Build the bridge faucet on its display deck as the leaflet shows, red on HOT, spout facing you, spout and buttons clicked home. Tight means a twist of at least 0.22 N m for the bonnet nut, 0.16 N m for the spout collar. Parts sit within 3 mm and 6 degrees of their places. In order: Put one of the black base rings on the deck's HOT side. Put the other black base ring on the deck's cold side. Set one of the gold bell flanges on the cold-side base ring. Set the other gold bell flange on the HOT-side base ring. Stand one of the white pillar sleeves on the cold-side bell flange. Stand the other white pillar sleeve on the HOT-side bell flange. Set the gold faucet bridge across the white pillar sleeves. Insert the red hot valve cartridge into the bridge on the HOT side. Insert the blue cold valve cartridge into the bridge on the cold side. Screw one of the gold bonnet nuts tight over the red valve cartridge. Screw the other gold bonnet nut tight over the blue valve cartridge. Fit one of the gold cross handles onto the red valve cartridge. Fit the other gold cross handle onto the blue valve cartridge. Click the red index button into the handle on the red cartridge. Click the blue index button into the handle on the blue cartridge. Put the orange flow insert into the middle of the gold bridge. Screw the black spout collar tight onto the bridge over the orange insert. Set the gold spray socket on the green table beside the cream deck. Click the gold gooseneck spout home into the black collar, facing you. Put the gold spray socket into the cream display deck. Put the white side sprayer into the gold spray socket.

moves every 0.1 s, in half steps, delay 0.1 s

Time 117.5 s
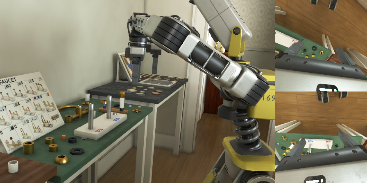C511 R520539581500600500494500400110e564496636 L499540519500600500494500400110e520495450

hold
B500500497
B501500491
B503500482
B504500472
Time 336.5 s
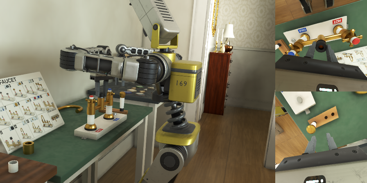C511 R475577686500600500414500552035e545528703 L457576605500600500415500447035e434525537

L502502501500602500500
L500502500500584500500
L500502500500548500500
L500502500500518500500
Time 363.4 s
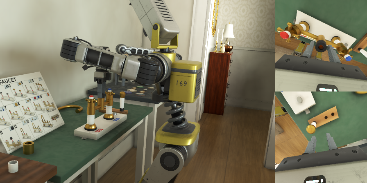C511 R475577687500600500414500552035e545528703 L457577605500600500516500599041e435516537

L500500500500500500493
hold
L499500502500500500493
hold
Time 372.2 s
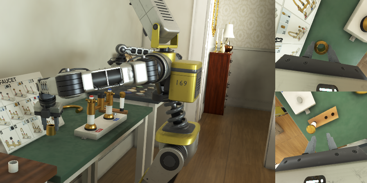C511 R475577686500600500414500552035e545528703 L411607565503596529600500492042e443540487

L542500621e462508580
L542498621
L542498623
L542498623
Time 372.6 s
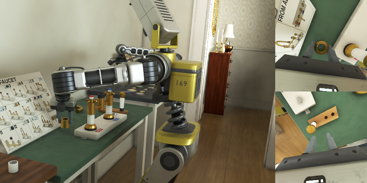C511 R475577686500600500414500552035e545528703 L420607591503596529600500492042e436542506

L542500621
L542500621
L542498621
L542498621
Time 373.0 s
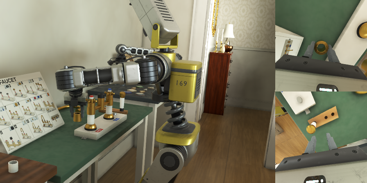C511 R475577686500600500414500552035e545528703 L429607618503596529600499492042e434544531

L540500617
L536506606
L524518568
L511526532
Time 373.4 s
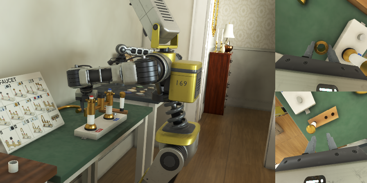C511 R475577687500600500414500552035e545528703 L437609639503596528600499492042e440546552

L499520507
hold
hold
hold
L500506500
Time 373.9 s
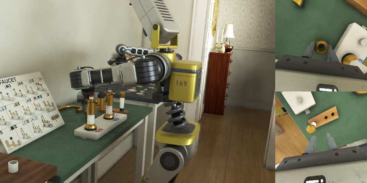C511 R475577687500600500414500552035e545528703 L437611640503596529600500492042e441547553

L500512500
L500516500
L500514500498500499500
hold
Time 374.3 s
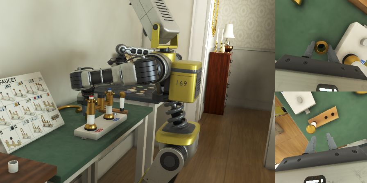C511 R475577687500600500414500552035e545528703 L437614640503596529600500492042e441549554

L500502500
hold
hold
R483506502499510504508 L500502500500500500517
R463516504497522507500 L500498500
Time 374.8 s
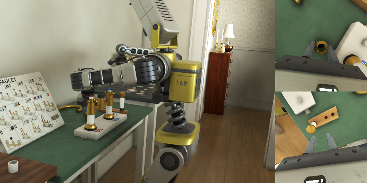C511 R475577687500600500415500552036e545528703 L437614640503596528600499492042e442549554

R433528507496538512500 L500486497
R407538510495554516500 L499466492
R392544510492562519500 L497434485497500500500
R386548514491566521500 L498406478496500499500
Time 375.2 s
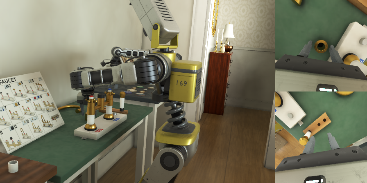C511 R459584688490599498436495577043e534531702 L437609639503596528600499492059e440545552

R385548515491568524500e434516486 L495394465494498501500
R382546516492568522500e429518479 L493394451494498501500e480434455
R382546516492568522500e424524473 L489406427493498499500
R385548515492568522500e427526467 L486422409493500499500
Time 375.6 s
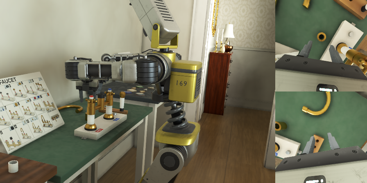C511 R434594692474597500482495598043e518535698 L436587630502597525600500493059e435532542

R389546516492566522500 L482440395493500499500
R399542517494562521500 L482454385492498501500
R429536512496544515500 L482462383492498501500
R461528507498524509500 L480464381491498498500
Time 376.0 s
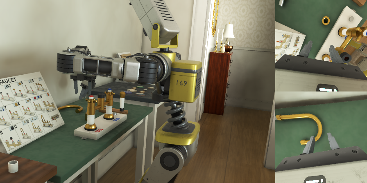C511 R412604695463592510528501596043e502541689 L432574607501598520600500494059e433526522

R483514505501510506500 L481466380491498498500
L481466380492500501500
L480464381492500501500
L480464381491498498500
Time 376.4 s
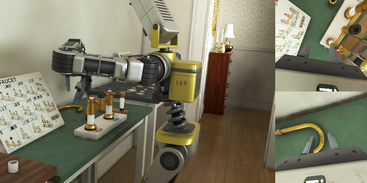C511 R409607696461591512535502594043e501542687 L428566581500599514600500495059e437523500

L480464381491498498500
L481466380492498501500
L481466380492498501500e548494421
L480472381493498499500e551492430
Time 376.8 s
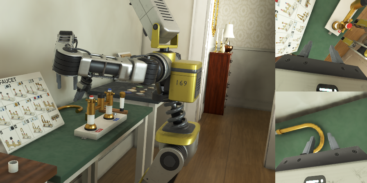C511 R409607696461591512535502594043e501542687 L424558556500600509600500497059e446522482

L482504388491500498500
L482542401490500500500
L489576434490498500500
L495592471492498501500
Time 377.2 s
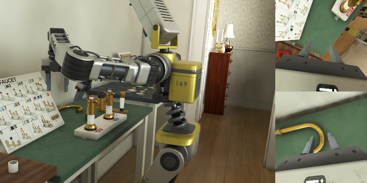C511 R409606696461591512535502594043e501543687 L420562533500600503600500498059e455525471

L498578493
L500550500
L500524500
L500506500
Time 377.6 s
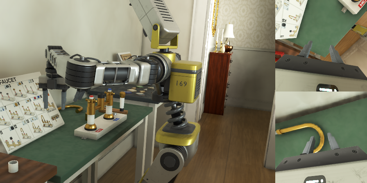C511 R409606696461591512535502594043e501543687 L420577531500600500600500498059e456529470

hold
hold
hold
R498512499
R498524499
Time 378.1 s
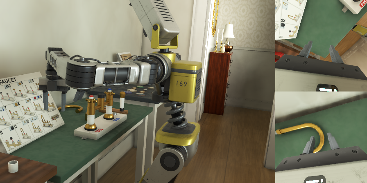C511 R409607696461591512535502594043e501543687 L420577531500600500600500498059e456529469

R500540500
R500548500
R501544498
R500526500
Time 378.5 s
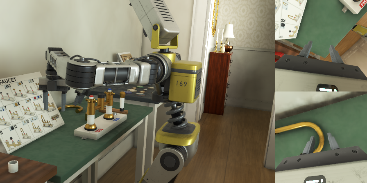C511 R409616696461591512535502594043e500547685 L420577531500600500600500498059e456529469

R500512500
hold
hold
hold
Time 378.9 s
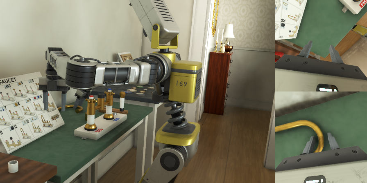C511 R409618696461591512535502594043e500548685 L420577531500600500600500498059e456529469

R500500500500500500460 L500500500498500499487
R500500500500500500460
R500500500500500500460
R502500501500500500481
hold
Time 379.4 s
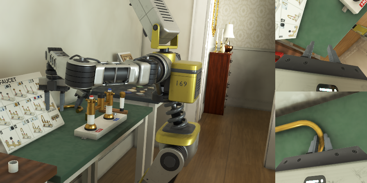C511 R409618696461591512535502594019e500548685 L420577531500600500600500498046e456529470

hold
R500490500 L501498508502498501500
R500474500503498500500 L502492522506498499500
R501444496507496501500 L504482549511498499500
R506412487514492501500 L506470579517496498500
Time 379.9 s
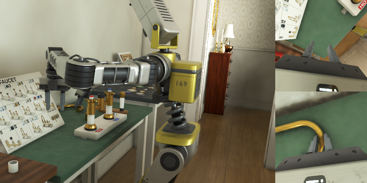C511 R409614696461591514534500594019e501545686 L420576535501600502600499499046e454528472

R513394474522486502500 L507462603521494496500
R521390458527482501500e522438523 L507458616524492496500e459482551
R527392444533480501500e517438517 L509456620525492497500
R529392439536480500500 L509454620525492497500
